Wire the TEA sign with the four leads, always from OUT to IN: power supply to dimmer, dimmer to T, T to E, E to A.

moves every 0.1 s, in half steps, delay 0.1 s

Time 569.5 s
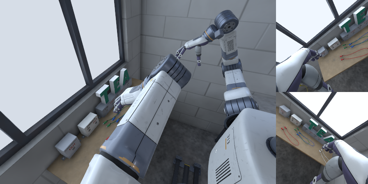C539 R566574406500600500409500542096t515488623i521606624m504606625r487607622l472604602e637589416 L496587328500600500591500458096t515512623i521394624m504394625r487393622l472396602e484553243

hold
Rm500498500
Ri498500500m500481499r500489501l500498501
Ri496500500m500456485r500458494l502476507
Ri495500500m502445462r502437467l506446496
Rm502459456r503449447l507439468
Ri498500500m502482469r502476457l505461455
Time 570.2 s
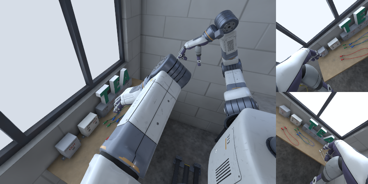C539 R566574406500600500409500542076t515488623i517605624m505553599r488550603l476563606e637589416 L496587328500600500591500458096t515512623i521394624m504394625r487393622l472396602e484553243

Rl501489465
Rm500499494l500501484
Rt500501500i500499500m500500495r500501495l500501494
R500506500t500511501i500489501l501500497
R500516500t500514501i500488501
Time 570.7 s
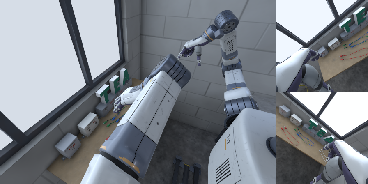C539 R566574406500600500409500542070t515489623i516604624m506544575r490540568l478539561e637589416 L496587328500600500591500458096t515512623i521394624m504394625r487393622l472396602e484553243

R500516500t500514499i499485495
R500508500t500511493i500486488
R500502500t500513485i500487483
Rt500510485i501490488
Rt501511489i501490494
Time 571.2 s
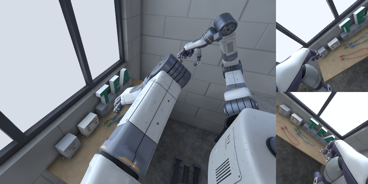C539 R566577406500600500409500542034t516512614i515579611m506544574r490540567l479539560e638591415 L496587329500600500591500458096t515512623i521394624m504394625r487393622l472396602e484553243

Rt501512495i501490499
Ri501495500
Rt501503499i501495500
Rt500499500
Rt500499500 B500499503
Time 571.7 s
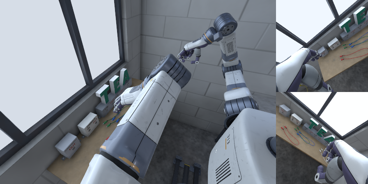C539 R566577406500600500409500542017t517524606i517568608m506544574r490540567l479539560e638591415 L496587329500600500591500458096t515512623i521394624m504394625r487393622l472396602e484553243

Rt500503500 B500498510
Rt501502500 B500496519
Rt500504498i500495498m500500499r500500498l500500498 B500493529
Rt500500499i500499500m501500500r500500499l500500499 B500491538
Rt500501500i500501500m500500501 B499489547
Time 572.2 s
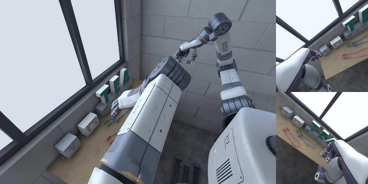C539 R558577406500600500407500536012t517527606i518564607m506543574r490540566l479539559e632591419 L494587324500600500593500464096t515512623i521394624m504394625r487393622l472396602e486553239

Rm500500501l500500501 B499487555
B499485561
B497483567
B496482572
B496481577
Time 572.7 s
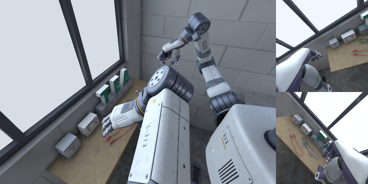C539 R535577401500600500401500514013t517527606i518567607m506543574r490540566l478539560e606591429 L490587307500600500599500485096t515512623i521394624m504394625r487393622l472396602e500553224

B494480580
B492480583
B491480584
B490480584
B488481584
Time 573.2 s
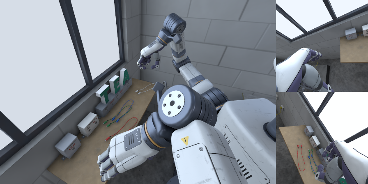C539 R509577387500600500401500485013t517527606i518567607m506543574r490540566l478539560e569591435 L494587284500600500599500515096t515512623i521394624m504394625r487393622l472396602e527553207

B488483581
B488484579
B488486575
B488488569
B488490562
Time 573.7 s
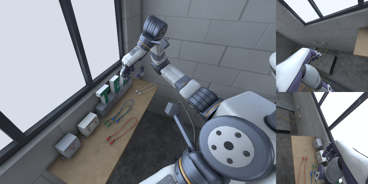C539 R492577366500600500410500457013t517527606i518567607m506543574r490540566l478539560e534591428 L507587262500600500590500543096t515512623i521394624m504394625r487393622l472396602e561553198

B489492556
B491493548
B493494540
B494496531
B495498523
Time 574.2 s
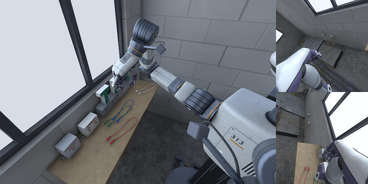C539 R486577349500600500419500441013t517527606i518567607m506543574r490540566l478539560e515591417 L519587250500600500581500559096t515512623i521394624m504394625r487393622l472396602e586553197

B497499513
hold
hold
hold
hold
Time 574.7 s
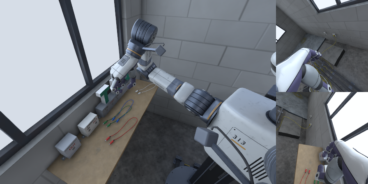C539 R485577346500600500421500439013t517527606i518567607m506543574r490540566l478539560e511591414 L522587248500600500579500561096t515512623i521394624m504394625r487393622l472396602e592553198

hold
hold
hold
hold
hold
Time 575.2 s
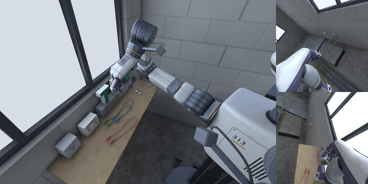C539 R485577346500600500421500439013t517527606i518567607m506543574r490540566l478539560e511591414 L522587248500600500579500561096t515512623i521394624m504394625r487393622l472396602e592553198

hold
R500498497
R498494496500502503500
R495492493500504506500
R494490492499504507500
R492486488498506509500
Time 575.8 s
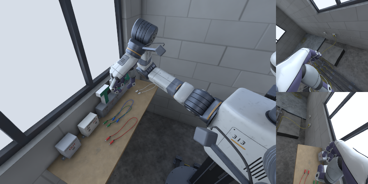C539 R485576345498600500420498440013t517527606i518567607m506543574r490540566l478539560e511590414 L522587248500600500579500561096t515512623i521394624m504394625r487393622l472396602e592553198

R492484485496506510500
R492482482496506510500
R490478478495508512500
R490476472495508514500e479484482
R488474468494508516500e477486477
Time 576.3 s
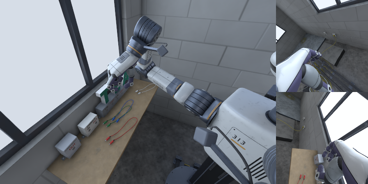C539 R482571341489599497417490445013t517527606i518567607m506543574r490540566l478539560e509587412 L522587248500600500579500561096t515512623i521394624m504394625r487393622l472396602e592553198

R488474465491508516500e476490476
R488470463488506516500e476490473
R489470461486506517500e473496471
R489468458481506515500e472496468
R490468457478504516500e472500465
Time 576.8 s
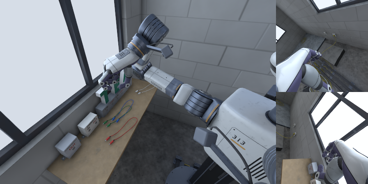C539 R479564332475596490417473452013t517527606i518567607m506543574r490540566l478539560e502584405 L522587248500600500579500561096t515512623i521394624m504394625r487393622l472396602e592553198

R489468455477504514500e469506462
R490470457473504513500e469516462
R489470458470504511500e469522462
R488470463465504509500e470526458
R485470468462504507500e470536458
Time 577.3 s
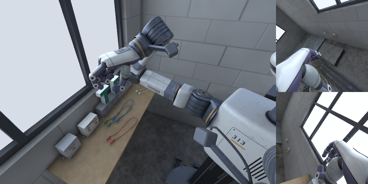C539 R475555320463588470419454463013t517527606i518567607m506543574r490540566l478539560e494587395 L522587248500600500579500561096t515512623i521394624m504394625r487393622l472396602e592553198

R483474477458504503500e473546458
R478478486455506500500e476554458 Le500504500
R473484498454508497500e482562460
R468488509451512495500e486568461
R460494524448514492500e495572466
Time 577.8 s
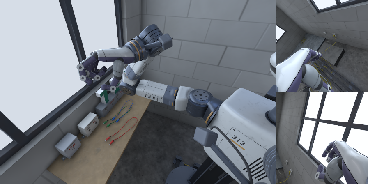C539 R470548313459570442419443488013t517527606i518567607m506543574r490540566l478539560e488599384 L522587248500600500579500561096t515512623i521394624m504394625r487393622l472396602e592553198

R454506534447518488500e501582469
R447528533448520478500e506586468
R441568510445520463500e515596465
R438606483445518447500e523602462
R441630473445520438500e534606461
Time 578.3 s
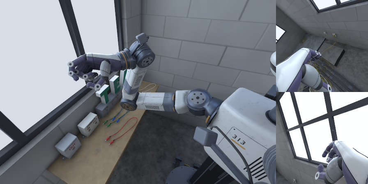C539 R458553319458544421412461525013t517527606i518567607m506543574r490540566l478539560e488621375 L522587248500600500579500561096t515512623i521394624m504394625r487393622l472396602e592553197

R449638479446526437500e544604464
R458648493448530438500e556602472
R468650504451534441500e565598480
R474658512464536447500e574590485
R478668513493532459500e580580493
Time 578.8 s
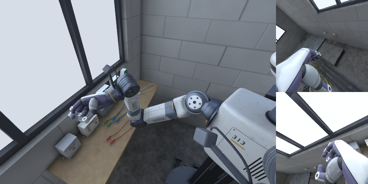C539 R445589315457525413418529549013t517527606i518567607m506543574r490540566l478539560e501648367 L522587248500600500579500561096t515512623i521394624m504394625r487393622l472396602e592554198

R484676512522522472500e585572500
R492672522537516479500e585560506
R500662540540516482500e586552511
R507650556539516483500e585544516
R516636564534516485500e583536517
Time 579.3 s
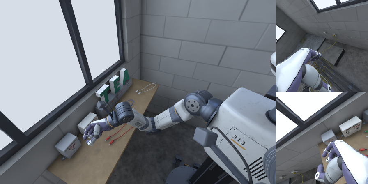C539 R441633321448548429440539570013t517527606i518567607m506543574r490540566l478539560e524666367 L522587248500600500579500561096t515512623i521394624m504394625r487393622l472396602e592553197

R521622567533514486500e578528517
R527612566533514486500e575522518
R534602564532512485500e571516517
R537590561530510487500e565510514
R537578559527508487500e560508513
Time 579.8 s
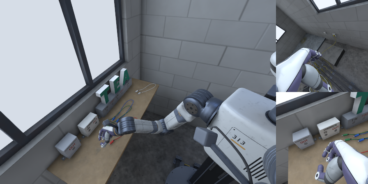C539 R447666340449572454454522586013t517527606i518567607m506543574r490540566l478539560e545674372 L522587248500600500579500561096t515512623i521394624m504394625r487393622l472396602e592553198

R536568553526506488500e553504512
R534554546522504490500e546502511
R531546540519504490500e539502510
R526536534515504492500e532500506
R520528526512502495500e524500505
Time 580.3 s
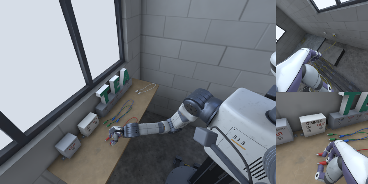C539 R457683354455585474459507591013t517527606i518567607m506543574r490540566l478539560e558675375 L522587248500600500579500561096t515512623i521394624m504394625r487393622l472396602e592553197

R515518519510502495500e517500505
R509510511
hold
hold
hold
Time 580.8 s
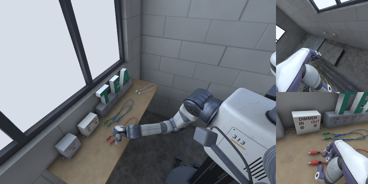C539 R460688358457588480461502592013t517527606i518567607m506543574r490540566l478539560e562675376 L522587248500600500579500561096t515512623i521394624m504394625r487393622l472396602e592553198

R491516498t500501500i500499500
R484532497t500504499i500496499m500500498r500501499l500500498
R481540494500502500500t500502500i500499500m500500499r500501500l501500500
R481540494t500504499i500496499m500500498r500500499l501500499
R484534494t500499501i500501501m500500501r500500501l500500501
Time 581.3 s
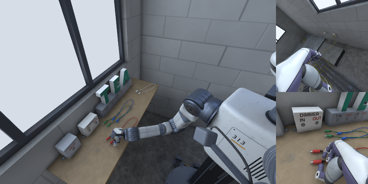C539 R457694358457588480462502592009t517530606i518565607m506543573r490541565l479539559e562675375 L522587248500600500579500561096t515512623i521394624m504394625r487393622l472396602e592553198

R488526495t500503501i500496501
R493516496i500496501l500500501
R496508499t500504500i500495500
Rt500503500i500495500
Rt500503500i500497500
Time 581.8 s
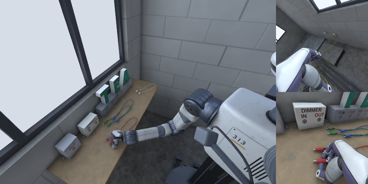C539 R455699357457588481462502592004t517533607i518560608m506543574r490540566l479539560e561676373 L522587248500600500579500561096t515512623i521394624m504394625r487393622l472396602e592553198

Rt500500499i500498499l500500499
Rt501503497i501496497m500500497r500500497l500500498
Rt501507495i502492495l501500497
R501494498t502514493i503487493m500500497r500500497
R498482499t502518490i503484491m500500497r500500497l501501497
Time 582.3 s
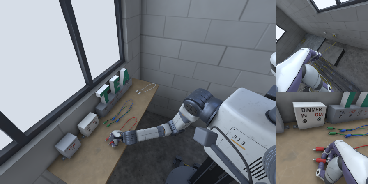C539 R455699357457588480462502592001t518534605i519557606m506543571r490540564l479539557e561676373 L522587248500600500579500561096t515512623i521394624m504394625r487393622l472396602e592553198

R493466496498504499500t501516491i501486492m500500497r500500497e477498496
R483460493494512498500t501514493i499488495m500500497r500500497l500500498e459500483
R462464480487526494500t501509496i500492497m500500497r500500497l500500498e432504451
R441474467481536491500i499493497m500500497l500501498e405502420
R426484457475544492500t502510494i499492495m500500497r500501497l500501498e394494402
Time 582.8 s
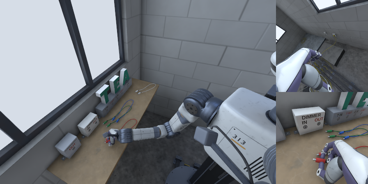C539 R450691354457588480474509596000t517535606i520557607m506543567r490540559l479540554e553676368 L522587248500600500579500561096t515512623i521394624m504394625r487393622l472396602e592553198

R420494454471548493500t502509495i501493496m500500497l500501498e397482399
R418498454470550495500t501510494i501492495m500501498e401468403
R418498454470550498500r500501499l500501499e406458410
R418498454470550501500t501512493i501490494m500501499e415450421
R418500457470548503500t502514492i503488493r499501499
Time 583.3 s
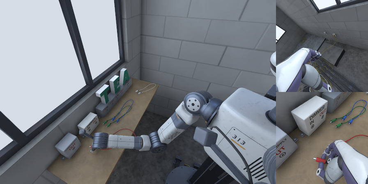C539 R428689342452585477517535592001t518535606i519557607m506544563r490541557l478541551e527670343 L522587248500600500579500561096t515512623i521394624m504394625r487393622l472396602e592553198

R423500467476540506500t502516491i503486492r499501499
R433502476482530505500t502518489i503484490
R450502493492516503500t502519488i504483489
R465504504r500501500
R483504507t502519488
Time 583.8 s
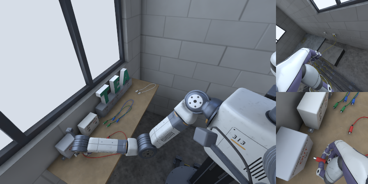C539 R411690336443579478539549578000t518536606i519557607m506545563r490542556l478542551e510657331 L522587248500600500579500561096t515512623i521394624m504394625r487393622l472396602e592553198

R495502503499500502500t501515491i503486492m500501500r500501499l500500499
R500498500t501511494i502490495m500501499l500501499
Rt500508496i501493497
hold
R500502500
